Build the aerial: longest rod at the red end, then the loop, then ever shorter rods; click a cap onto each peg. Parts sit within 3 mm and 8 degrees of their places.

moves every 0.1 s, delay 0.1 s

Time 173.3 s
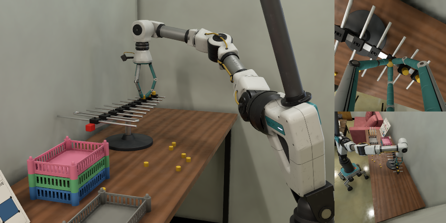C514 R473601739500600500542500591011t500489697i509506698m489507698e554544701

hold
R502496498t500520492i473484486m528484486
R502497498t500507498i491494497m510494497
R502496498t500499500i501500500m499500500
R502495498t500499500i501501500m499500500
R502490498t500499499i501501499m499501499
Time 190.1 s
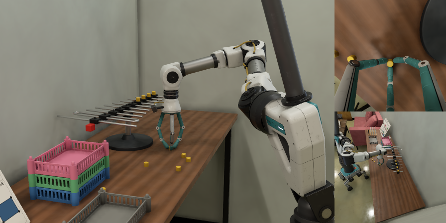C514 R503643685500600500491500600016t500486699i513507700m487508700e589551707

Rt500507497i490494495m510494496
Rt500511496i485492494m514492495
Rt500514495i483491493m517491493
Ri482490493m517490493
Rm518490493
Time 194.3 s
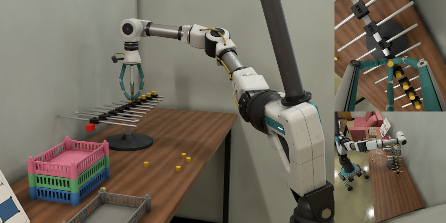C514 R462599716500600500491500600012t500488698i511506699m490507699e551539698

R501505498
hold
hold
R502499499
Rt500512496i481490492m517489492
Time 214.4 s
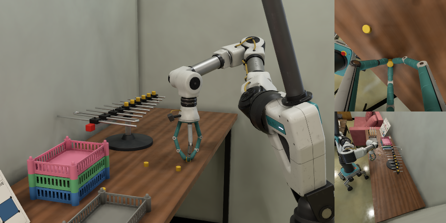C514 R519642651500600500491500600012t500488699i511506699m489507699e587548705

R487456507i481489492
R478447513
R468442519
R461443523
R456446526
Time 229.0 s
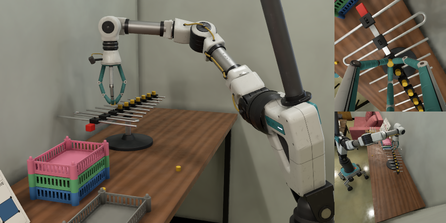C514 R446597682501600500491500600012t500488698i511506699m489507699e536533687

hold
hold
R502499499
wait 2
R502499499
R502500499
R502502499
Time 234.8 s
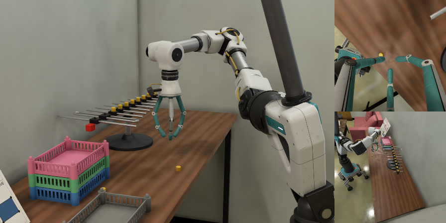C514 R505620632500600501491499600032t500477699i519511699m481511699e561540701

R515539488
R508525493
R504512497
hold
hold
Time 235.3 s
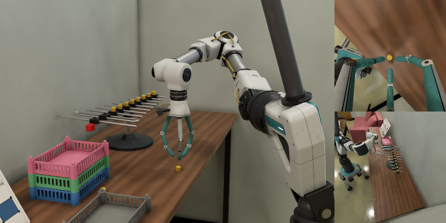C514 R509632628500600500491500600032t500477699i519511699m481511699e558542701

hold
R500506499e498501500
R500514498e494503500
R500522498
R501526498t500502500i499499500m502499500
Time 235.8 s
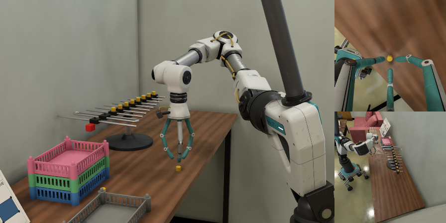C514 R509636628500600500491500600032t500477699i519511699m481511699e556542701

R501523499t500504500i497498500m503498500
R501517499t500504500
R501509499t500502500i498499500m502499500
Rt500506498i492495497m509495497
Rt500501500i499499500m501499500
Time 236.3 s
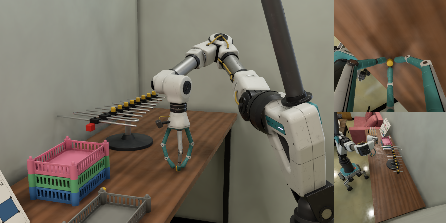C514 R509643628500600500491500600020t500483699i514508698m487508698e553544701

Rt500505499i495497499m505497499
Rt500509498i490494497m510494497
Rt500514496i483491494m516491494
Rt500512496
hold
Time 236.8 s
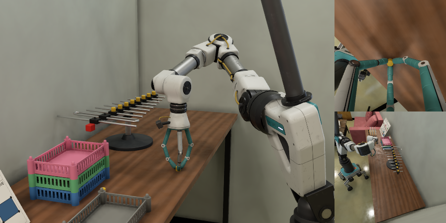C514 R509643628500600500491500600012t500487698i511507698m490506698e553544701

Ri486491494
hold
hold
R500488500
R498475501
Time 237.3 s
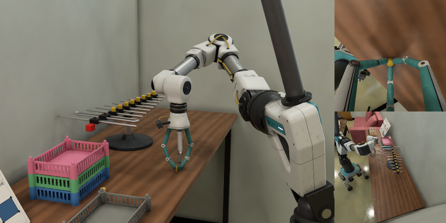C514 R509642628500600500491500600012t500487698i511506698m490506698e554544701

R493457503
R488445506
R480439511
R473439515
R466442519
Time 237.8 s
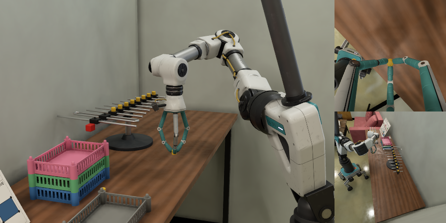C514 R503623632500600500491500600012t500487698i511506698m490506698e559540701

R461445521
R457450524
R453453526
R451458527
R448461529
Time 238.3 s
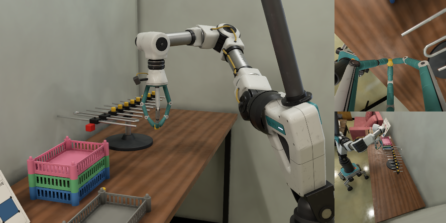C514 R486604641501600499491501600012t500487698i511506698m490506698e557533696

R447466530
R445469531
R444474532
R442478532
R441484533
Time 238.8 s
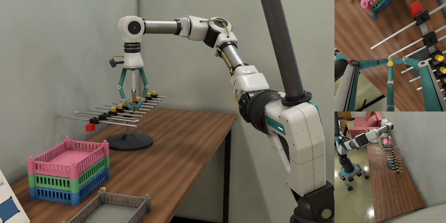C514 R464592654501600499491501600012t500487698i511506698m490506698e547528689

R441491533
R443501532
R449512529
R462520521
R477523513
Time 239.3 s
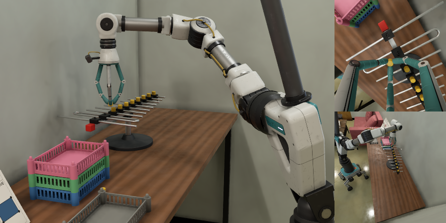C514 R443593666501600499491501600012t500487698i511506698m490506698e531528681

R490517506
hold
hold
hold
hold
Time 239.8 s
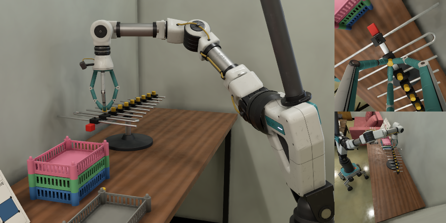C514 R440598668500600500491500600012t500487698i511506698m490506698e529530681

Rm514491494
hold
hold
R502499499
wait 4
R502500499
R502501499
R502503499
R501505499
R501506499
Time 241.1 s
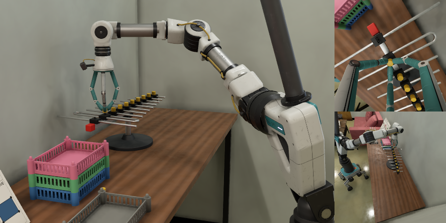C514 R440599668500600500491500600012t500487698i511506698m490506698e530531681

R501505499
hold
hold
hold
R501503499t500519492i477485488m524485488
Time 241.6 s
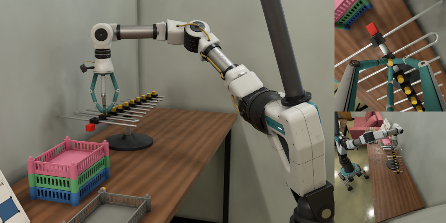C514 R440601668500600500491500600012t500487698i511506698m490506698e529531682

R501506499t500526489i468480483m532480482
R501510499t500526489i468480482m533480482
R501512500i468479482
R501514500
R501515500t500525489i468480483m533480482
hold
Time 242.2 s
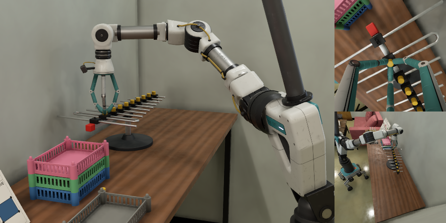C514 R440602668499600500491500600011t500489697i510507697m491507697e529532682

hold
hold
R501506500
R501499500
R501496500
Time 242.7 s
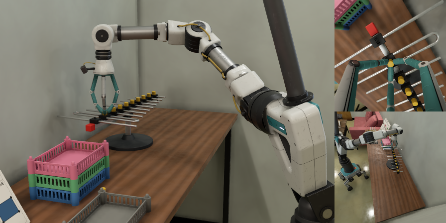C514 R440602668499600500491500600011t500489696i510507697m491507697e529532682

R502494499
R502494499
hold
hold
hold
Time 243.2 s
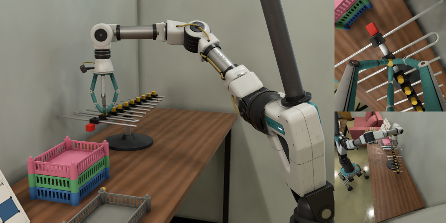C514 R440601668500600500491500600010t500489697i510507697m491506697e529531682

R502496499t500513496i483490493m517490493
R502497499t500500499i499500500m500500501
Rt500499500i501500500m499500500
R502496498t500499499i501501499m499501499
R502491498t500499500
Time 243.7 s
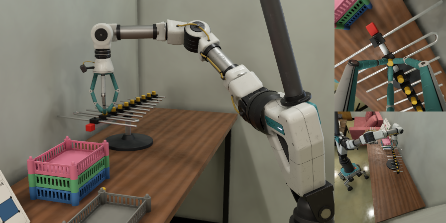C514 R440601668500600500491500600015t500487697i512508698m489507698e530531682

R502485497t500501500i499499500m501500500
R506479490t500499500i501500500m499500500
R512476480t500496501i504501501m496502501
R519479463t500495502i505502501m494502501
R525483449t500495502i504502501
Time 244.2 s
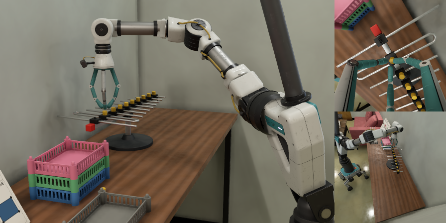C514 R441595665500600500491500600020t500484698i514509698m486509698e531527680

R527490438i503501501m497501501
R525495433
R522501430
R519505430500501500500t500499500e491491483
R515509432500506500500e485497484
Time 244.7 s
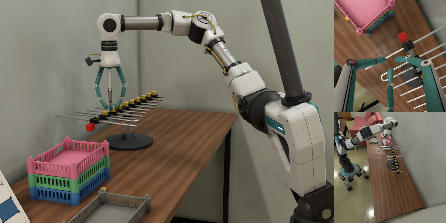C514 R450592641500600501491499600028t500480699i518510699m482510699e533521675

R512511435499512500500e479504487
R508513439499518501500e477506487
R506515442499522502500e475507486
R505517444500523504500e475509486
R503519446500524505500e474511486
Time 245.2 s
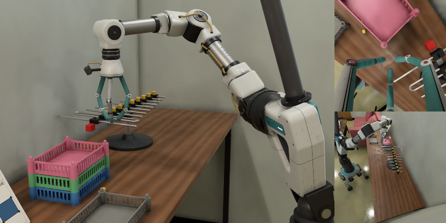C514 R453597616499600501510499599028t500479699i518510699m482510699e525521669

R501522448500524506500e472513484
R499525449500524507500e471515484
R498529451499524506500e468518482
R496532453499524505500e466521480
R495537457498525503500e464526480
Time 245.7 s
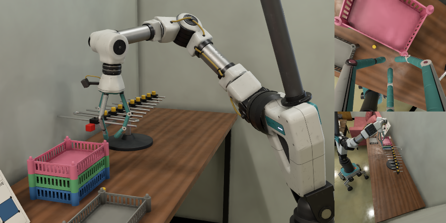C514 R452607596492600503542501591028t500479699i518510699m482510699e514526661

R494541461497525502500e464532483
R494546468497525502500e465537486
R494548475497524501500e470535489
R496545483498518501500e477529492
R498537489e483524495
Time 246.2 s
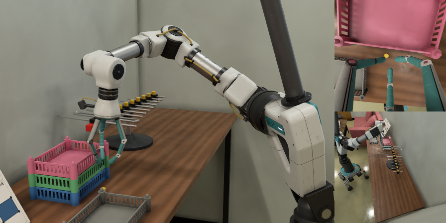C514 R449624583490599503569504572028t500479699i518510699m482510699e502538655

R501524495e489519500
Re494511500
hold
hold
hold
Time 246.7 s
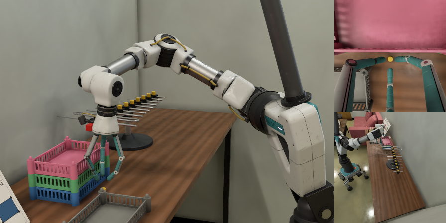C514 R449632581490599503573505568028t500479699i518510699m482510699e499541655

R500507500
R500514501
R500523501
R500525500t500502500i499500500m502499500
R501522500t500504500i497499500m503498500
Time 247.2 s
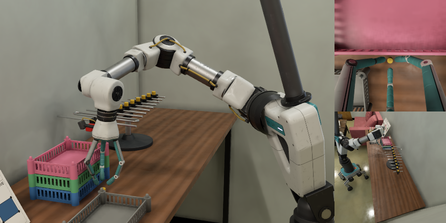C514 R448638581490599503573505568028t500480699i518510699m483510699e498543654

R501516499e494512501
R501509499t500503499i496498499m504498499
R501504499t500501500i500500501m501500500
R501501500t500502500i497498499m504498499
Rt500507498i491495497m509495497
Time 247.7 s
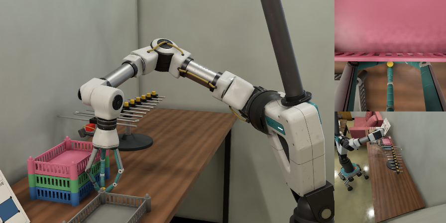C514 R448643581490599503573505568019t500484699i514508699m487508699e497545654

Rt500502501i497498501m502499501
Rt500501500i498499500m502499500
Rt500507497i491495496m509495496
Rt500513494i483490492m516490492
hold
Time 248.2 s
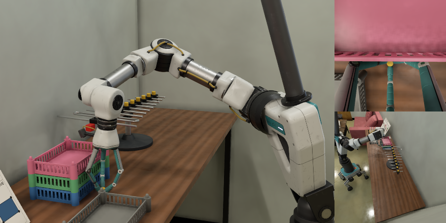C514 R448643581490599503573505568012t500487698i511506698m490506698e497546654

Rm515491494
Rt500511497
hold
hold
R502486501500501500500
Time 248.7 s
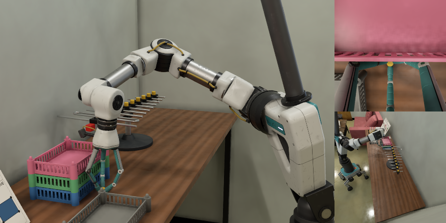C514 R448643581490599503573505568012t500487698i511506698m490506698e497546654

R505472504
R510454511
R516442520
R521439530e527487534
R523440539500500499500e531491540
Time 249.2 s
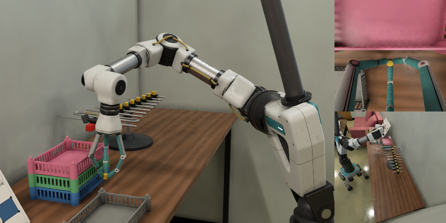C514 R452627587490599503574505567012t500487698i511506698m490506698e504539661

R523445547499500496500
R521448554499500494500
R516453559498500492500
R511457563498499492500
R503462565499496494500e524515534
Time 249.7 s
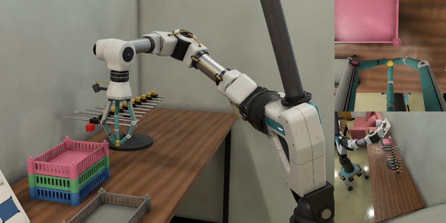C514 R460607607497600500574502567012t500487698i511506698m490506698e517539678

R495465567500493496500
R485470567501488498500
R475474566501485499500
R465480562501482500500
R457486558501481500500
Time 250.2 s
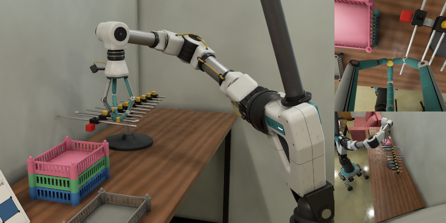C514 R453596634500600499563500578012t500487698i511506698m490506698e524543686

R450493552501481500500e483506489
R447500545501482500500e477506483
R453508534501486501500
R464512522501490501500
R480510512i485490493m514490493
